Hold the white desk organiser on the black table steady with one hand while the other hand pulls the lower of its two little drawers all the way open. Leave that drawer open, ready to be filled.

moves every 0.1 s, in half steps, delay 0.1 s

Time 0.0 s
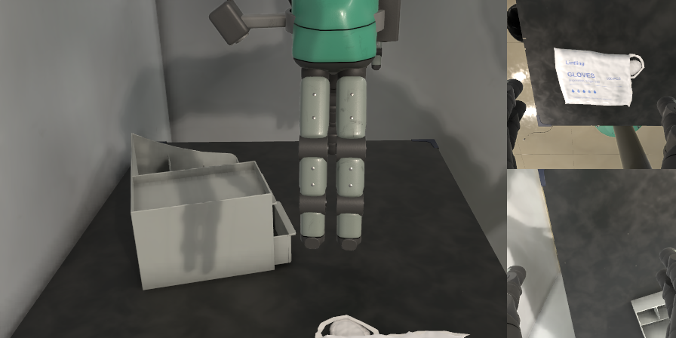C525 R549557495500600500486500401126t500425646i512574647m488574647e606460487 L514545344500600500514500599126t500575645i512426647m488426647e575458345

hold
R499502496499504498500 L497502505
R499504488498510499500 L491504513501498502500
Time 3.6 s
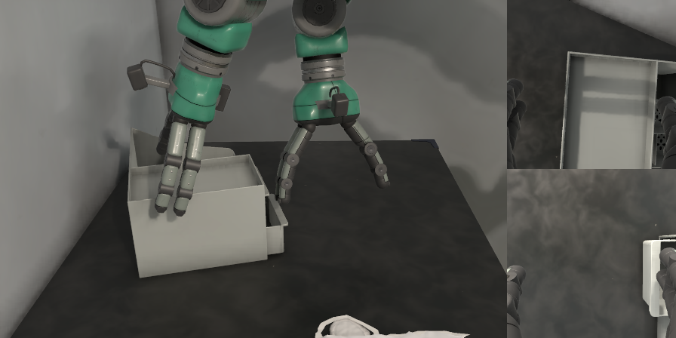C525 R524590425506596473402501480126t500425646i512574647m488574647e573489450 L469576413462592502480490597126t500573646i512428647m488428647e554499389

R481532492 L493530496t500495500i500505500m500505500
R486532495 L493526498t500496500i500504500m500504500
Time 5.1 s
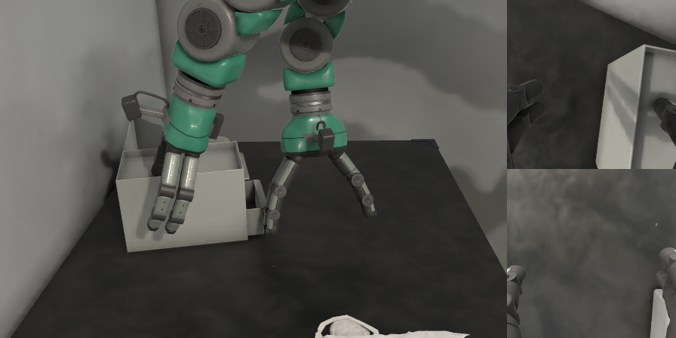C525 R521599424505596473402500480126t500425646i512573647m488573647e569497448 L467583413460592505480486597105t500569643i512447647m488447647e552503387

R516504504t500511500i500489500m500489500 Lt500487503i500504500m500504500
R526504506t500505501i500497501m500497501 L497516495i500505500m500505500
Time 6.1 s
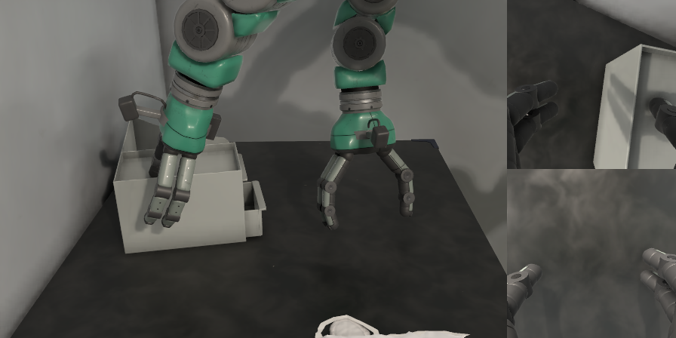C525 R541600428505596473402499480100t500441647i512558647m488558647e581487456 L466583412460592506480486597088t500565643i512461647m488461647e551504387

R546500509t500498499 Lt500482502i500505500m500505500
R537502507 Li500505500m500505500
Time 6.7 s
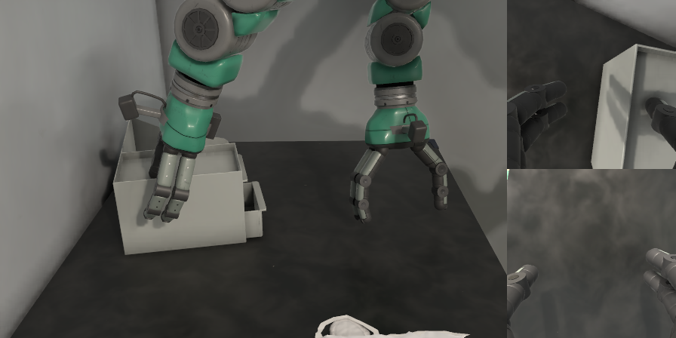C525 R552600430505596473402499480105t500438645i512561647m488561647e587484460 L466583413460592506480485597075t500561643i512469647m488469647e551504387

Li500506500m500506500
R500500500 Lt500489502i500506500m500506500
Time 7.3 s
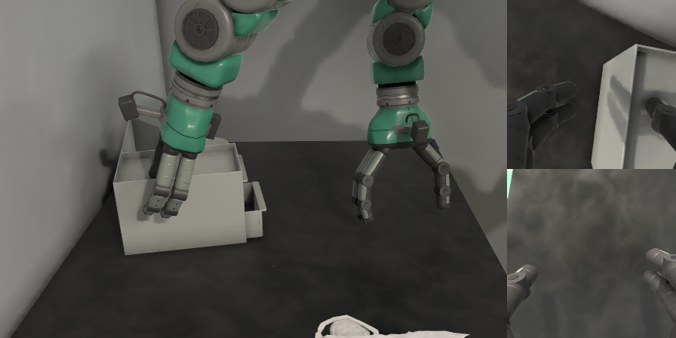C525 R552600430505596473402500480105t500438645i512561647m488561647e587484460 L466583413460592506480485597066t500562643i512479647m488479647e551504387

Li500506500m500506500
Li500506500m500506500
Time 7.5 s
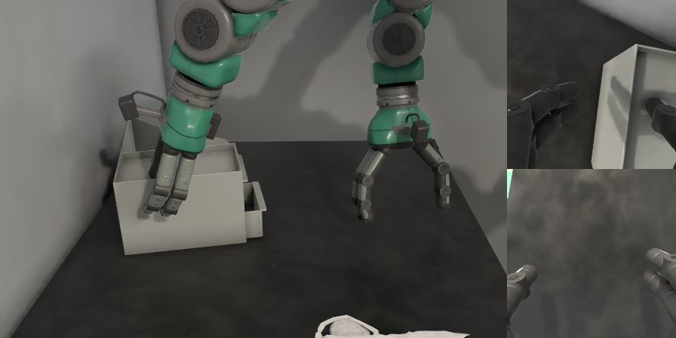C525 R552600430505596473402500480105t500438645i512561647m488561647e587484460 L466583413460592506480485597062t500562643i512483647m488483647e551504387

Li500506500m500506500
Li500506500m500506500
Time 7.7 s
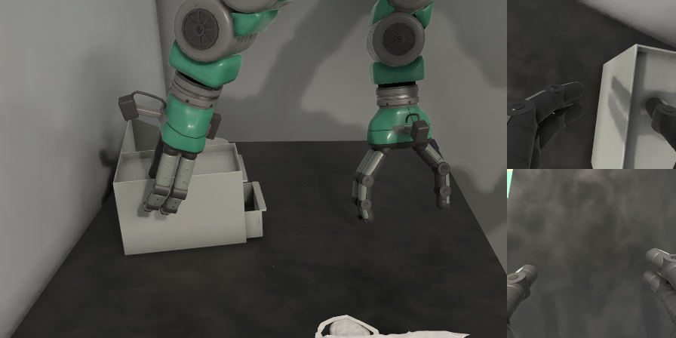C525 R552600430505596473402500480105t500438645i512561647m488561647e587484460 L466583413460592506480485597059t500562643i512486647m488486647e551504387

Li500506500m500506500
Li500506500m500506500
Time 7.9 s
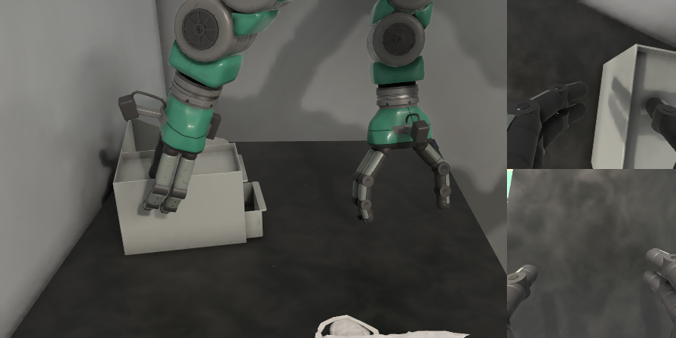C525 R552600430505596473402500480105t500438645i512561647m488561647e587484460 L466583413460592506480485597055t500562643i512490647m488490647e551504387

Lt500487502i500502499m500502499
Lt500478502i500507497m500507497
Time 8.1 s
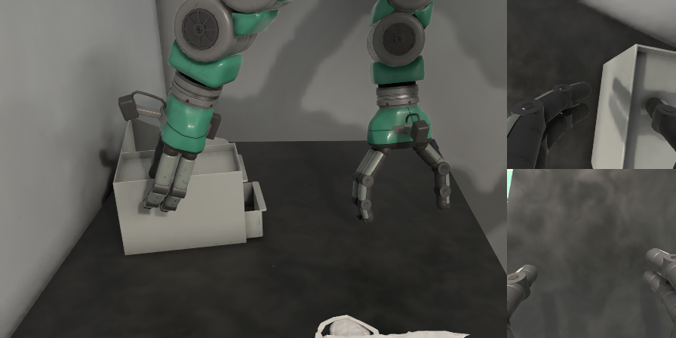C525 R552600430505596473402500480105t500438645i512561647m488561647e587484460 L466583413460592506480485597052t500562643i512493647m488493647e551504387

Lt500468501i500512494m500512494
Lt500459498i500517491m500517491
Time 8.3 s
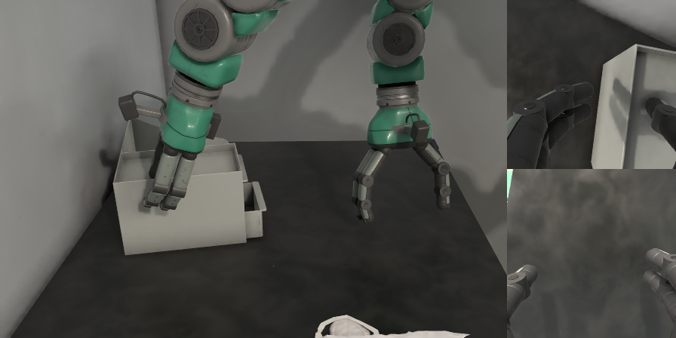C525 R552600430505596473402500480105t500438645i512561647m488561647e587484460 L466583413460591506480485597047t500560644i512496645m488496645e551504387

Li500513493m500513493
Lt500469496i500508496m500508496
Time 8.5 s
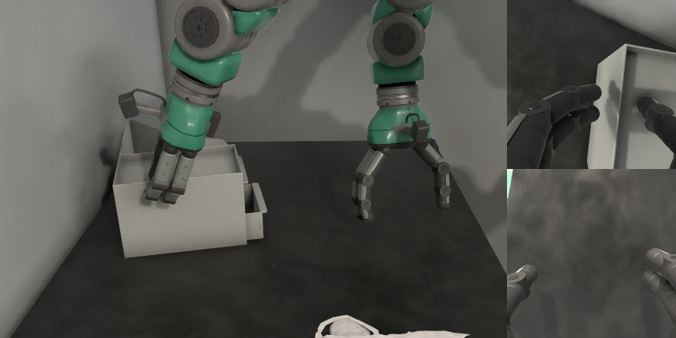C525 R552600430505596473402500480105t500438645i512561647m488561647e587484460 L466582413460591506480485597022t500546644i512507640m488506640e552503387

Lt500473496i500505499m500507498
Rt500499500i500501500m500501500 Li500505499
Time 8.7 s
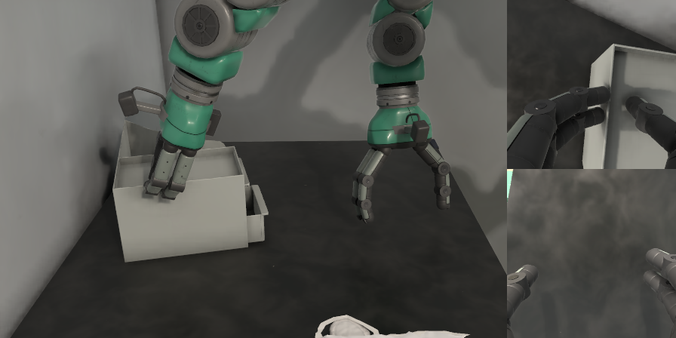C525 R552600430505596473402500480105t500438645i512561647m488561647e587484460 L466581413460591506480485597015t500540644i512509639m488507640e552503387

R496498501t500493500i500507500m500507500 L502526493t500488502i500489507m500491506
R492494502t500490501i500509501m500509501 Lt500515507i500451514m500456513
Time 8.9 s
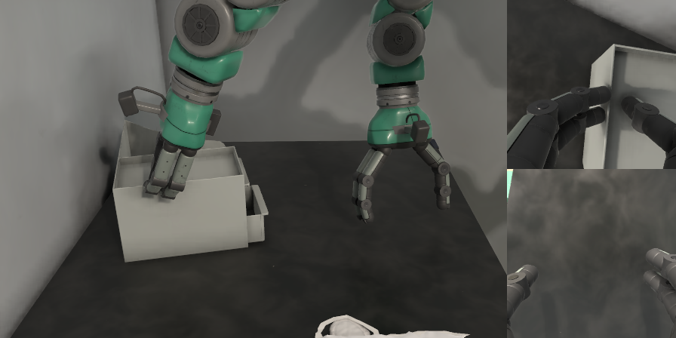C525 R552600430505596473402500480107t500437645i512561647m488561647e586484460 L466581413460591506480485597011t500537644i512510640m488507641e552503387

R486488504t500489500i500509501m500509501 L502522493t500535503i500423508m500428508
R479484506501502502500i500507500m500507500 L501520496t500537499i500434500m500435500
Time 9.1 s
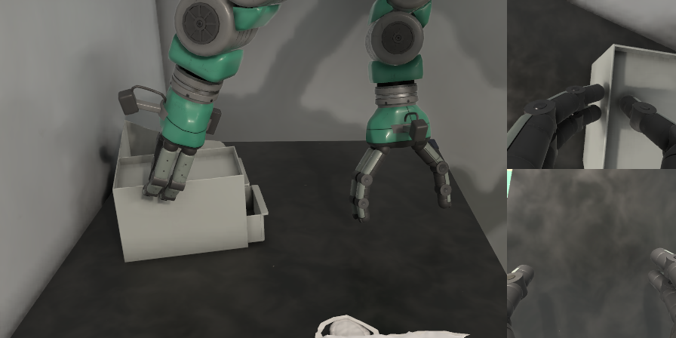C525 R552599430505596473402500480122t500429646i512569647m488569647e586483459 L466581412460591506480485597042t500542648i512483652m488483652e552502386

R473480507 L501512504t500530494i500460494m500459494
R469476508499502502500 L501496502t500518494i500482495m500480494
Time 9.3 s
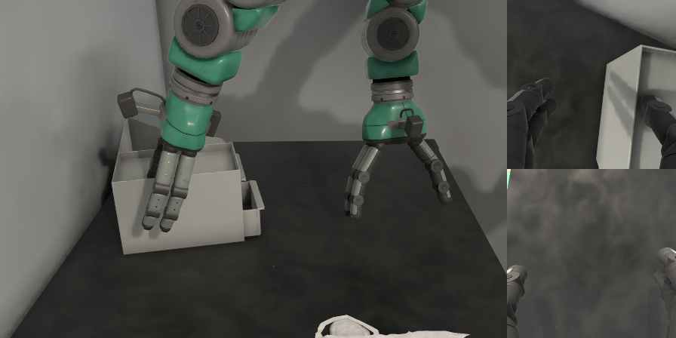C525 R549598431505596473402499481126t500425645i512573647m488573647e586482460 L466582412461592505480487597114t500570647i512438651m488440651e551504387

R469476508499502502500 L500486500t500512495i500492497
R469480508 L498482501498500501500t500500499
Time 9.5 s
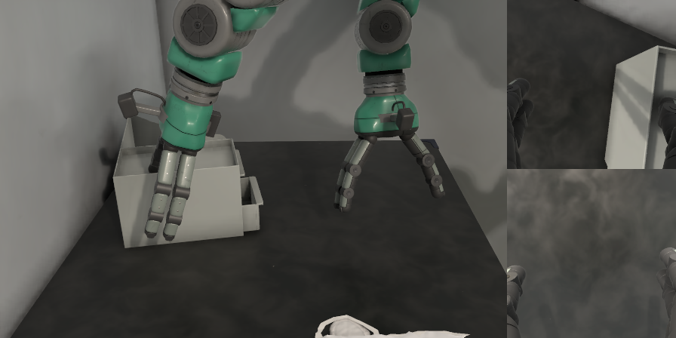C525 R546595432504596473402498482126t500425645i512574647m488574647e585481460 L466581412461592503480489597126t500581643i512428648m488429648e551504388

R469482508501502502500 L501476502t500493503m500498499
R465482509 L501470504502502499500t500493503
